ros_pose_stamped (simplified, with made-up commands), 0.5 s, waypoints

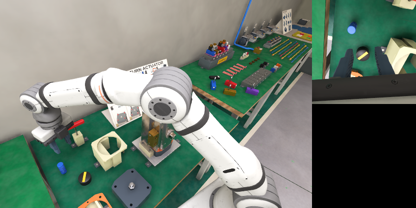R 535 440 904, -1 -1 -100, 49 -87 1, 38. Base. Camera 59 390 1451, 61 -46 -65, -54 -84 8
pose: {position: {x: 0.5349, y: 0.4401, z: 0.9042}, orientation: {x: 0.967, y: 0.254, z: -0.007, w: 0.005}}
gripper: {position: 0.0377}
base: {forward: 0.0000, left: 0.0000, turn_left: 0.000}

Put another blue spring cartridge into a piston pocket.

pose: {position: {x: 0.5396, y: 0.4771, z: 0.8378}, orientation: {x: 0.941, y: 0.337, z: -0.003, w: 0.000}}
